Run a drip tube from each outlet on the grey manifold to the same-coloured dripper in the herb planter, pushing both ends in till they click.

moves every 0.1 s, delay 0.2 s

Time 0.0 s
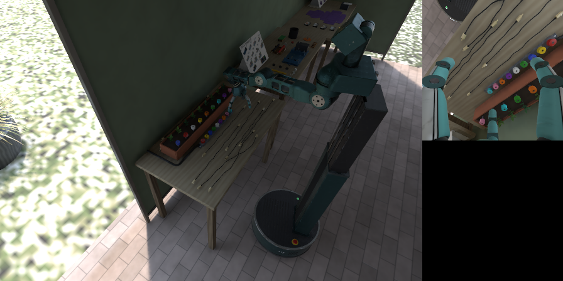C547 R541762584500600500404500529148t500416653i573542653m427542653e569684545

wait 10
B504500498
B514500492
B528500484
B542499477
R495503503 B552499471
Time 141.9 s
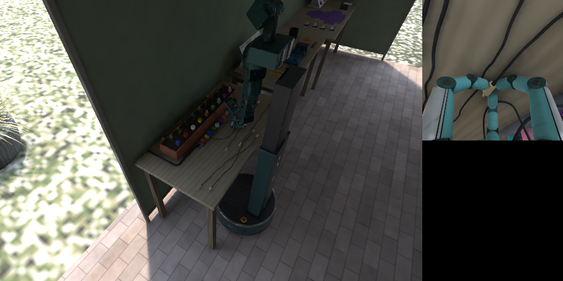C547 R547829598505599509413500550018t500482637i513508637m484509637e550753542

R500499500t500504497i494497496
R500495500501500502500
R500489500503500504500m504498498
R501484500504500506500t500505498m504498498
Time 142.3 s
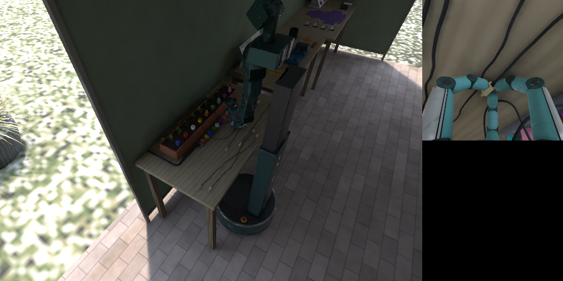C547 R547829598505599509413500550014t500482636i511506636m486508635e550753542

R501480500504500507500t500505497i495497496m504497497
R500478500505500508500
R500485500t500507496i494496495m506497496
R500494500501500502500
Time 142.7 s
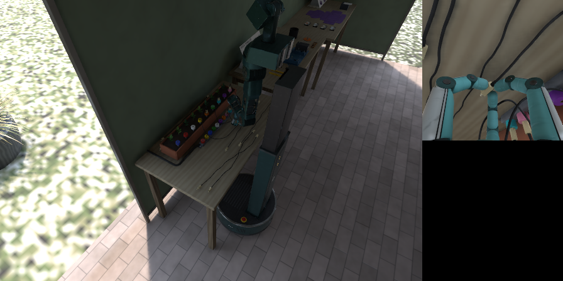C547 R547822598496599515414489549013t500482637i510506636m487507635e552753536

Rt500508496i493496496m507496496
Rt500509495i493496495m507496495
Ri492495495m508496495
Rt500510494i491495494m508495494
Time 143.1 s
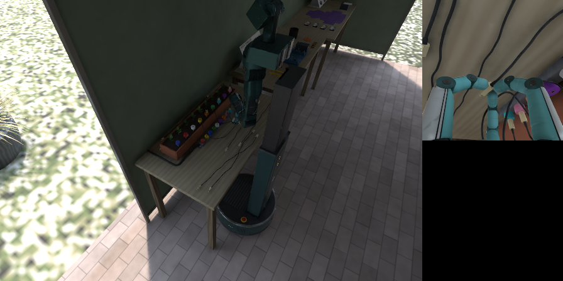C547 R546819598493598517414485549012t500482637i509505635m488507635e552753534

hold
Rt500512493i490494492m509495493
hold
Rt500513492i489494491m510494492
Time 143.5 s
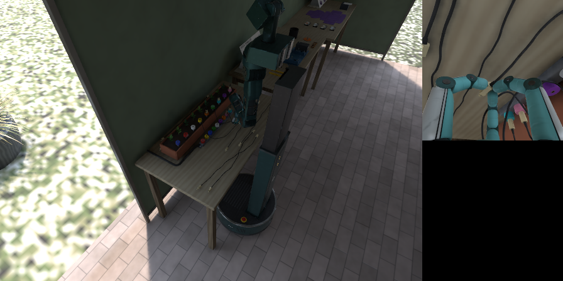C547 R546819598493598517414485549011t500482637i508505635m489506635e552753534

R500499499500501502500
R499496499501504506500t500515491i488493490m511494491
R498494498503507512500
R497492495504511518500t500516490i487493489m512493490
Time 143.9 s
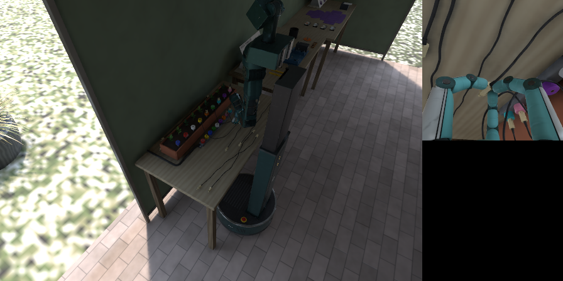C547 R546819598491598517415483550010t500481637i508505635m490506635e552753533

R495489492505514522500
R492484489506515523500t500517489i486492488m513493489
R487480485507515523500
R480478480507515523500t500518488i486492486m514492487
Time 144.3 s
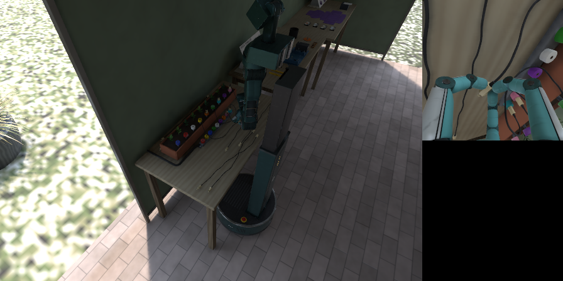C547 R544814596469591527432459561009t500481638i507504635m490506635e553753527

R474476476507514524500
R469475474506513525500t500519487i485491485m514492486
R467475475506513524500
R469475479505513523500t500520486i484491484m515491485
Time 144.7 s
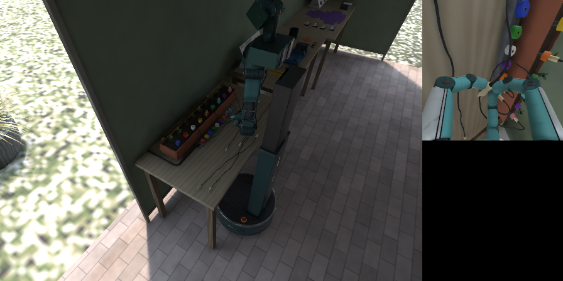C547 R534804588448573544464435567009t500481638i507504635m491505635e549750511

R474478483504512520500
R482483489503509516500t500521485i483490483m516490484
R488489494502506511500
R494494498i482490482m517490483
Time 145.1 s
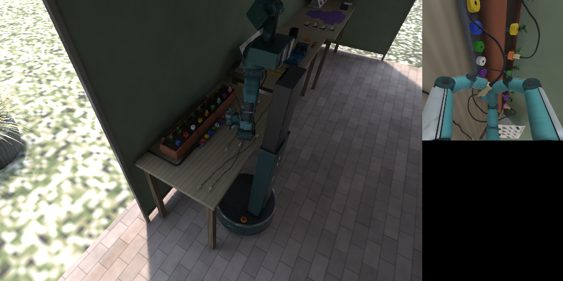C547 R522794580439553559498424565009t500481638i507504635m491505634e544743495

Rt500520486i484490484m515491485
R500500500500500500500
hold
Rm515491485
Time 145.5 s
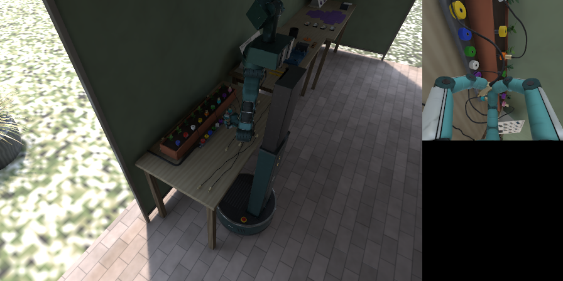C547 R520791579438547562506424564009t500481638i507504635m491505635e542741491

R500501500
R500506500e499506500
R500515501e499515500
R500522501e499521500
R500526500e499522501
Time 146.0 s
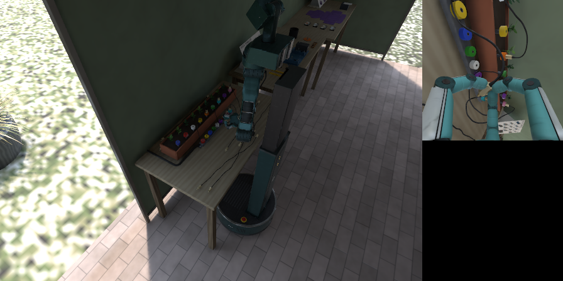C547 R520792579438547562506424564009t500481638i507504635m491505635e542741491

R500526500e499521500
R500522500e499521500
R500519500e499521499
R500516500e499521499
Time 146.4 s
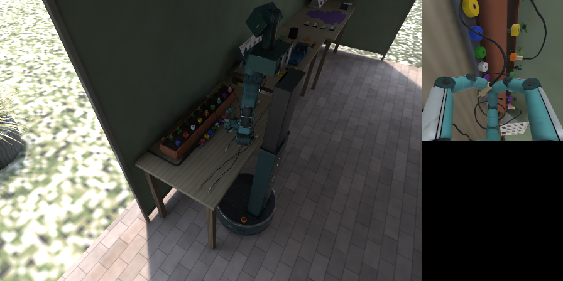C547 R520803579438547562506424564009t500481638i507504635m491505635e542750492

R500510500e499515498
hold
hold
hold
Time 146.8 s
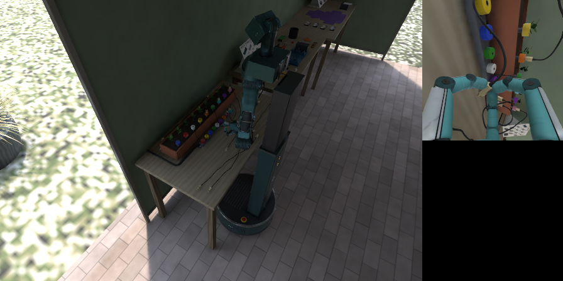C547 R520809579438547562506424564009t500481638i507504635m491505635e542758491

hold
R500486504
R500472510500501502500
R502465522498504511500
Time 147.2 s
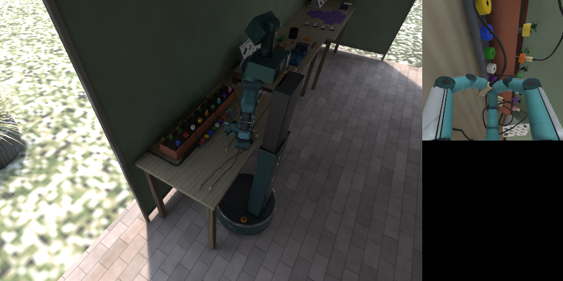C547 R520809579438547562506424564009t500481638i507504635m491505635e542758491

R504466534496507519500t500522484i482488481m517489482
R507472539495509524500t500521485i483489483m516490484
R509481537494509526500t500523483i481488480m518488481
R512489533494509527500t500520486i484490484m515490485
